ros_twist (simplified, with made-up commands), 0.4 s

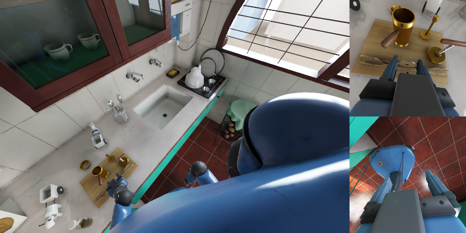R 174 -211 852, -1 0 -100, 0 -100 0, 94. L 401 216 868, 70 30 -65, 39 -92 0, 52. Base. Camera 95 -35 1703, 52 -29 -80, -48 -88 0

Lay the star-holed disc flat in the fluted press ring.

right_twist: {linear: {x: 0.000, y: 0.000, z: 0.000}, angular: {x: 0.00, y: 0.00, z: 0.00}}
right_gripper: {position: 0.094}
left_twist: {linear: {x: 0.022, y: 0.034, z: 0.173}, angular: {x: -0.61, y: 0.02, z: 0.51}}
left_gripper: {position: 0.046}
cmd_vel: {linear: {x: 0.000, y: 0.000}, angular: {z: 0.000}}
